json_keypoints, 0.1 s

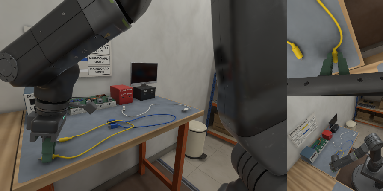R 447 316 15, 6 18 -98, -94 33 0, 11. Base. Camera 68 310 263, 75 -61 -26, -62 -78 3
{"arm": {"points": [439.5, 293.4, 133.1, 461.8, 310.4, 15.4, 432.6, 320.7, 15.4]}, "base": [0.0, 0.0, 0.000]}

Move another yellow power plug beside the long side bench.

{"arm": {"points": [439.4, 293.5, 133.2, 468.8, 308.1, 15.5, 425.5, 323.4, 15.5]}, "base": [0.1, 0.0, 0.000]}
